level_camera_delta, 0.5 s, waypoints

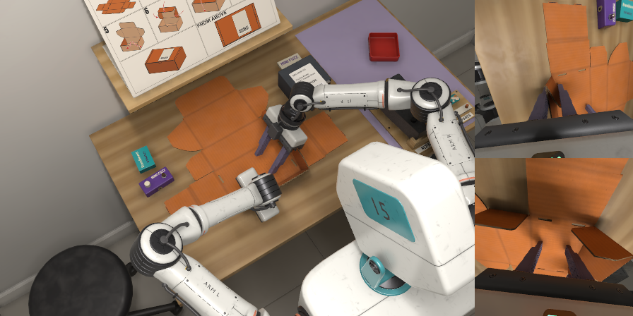R -6 1323 672, -37 90 -23, 53 0 -85, 60. L -55 1307 545, -18 94 30, -49 -34 80, 24. Base. Camera 1341, -6 89 46, 100 7 0

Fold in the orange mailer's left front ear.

R501518500501500499499 L500475498500499500496 B500500500
